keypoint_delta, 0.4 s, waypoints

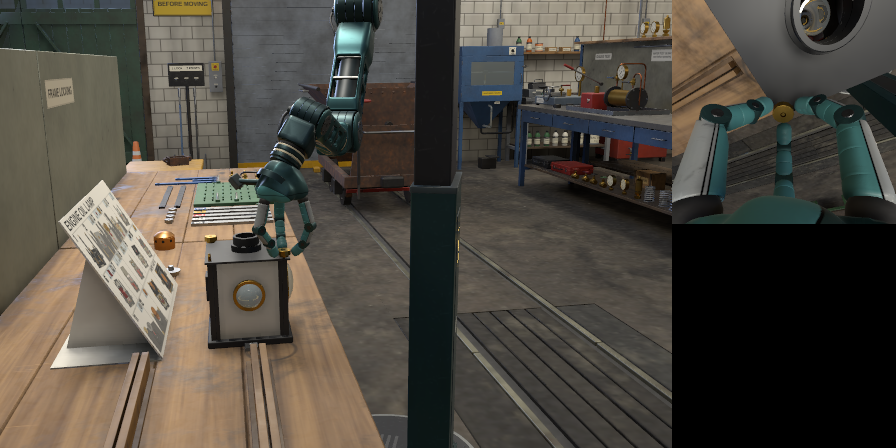R -100 330 1201, 0 100 1, 74 -1 68, 29, tips 0 -23 152, 20 11 152, -19 11 152. Base. Camera 517, 0 23 97, 100 1 0

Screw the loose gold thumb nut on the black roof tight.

R500500500510500484486501513t500499500i500501501m500500500 B500500500
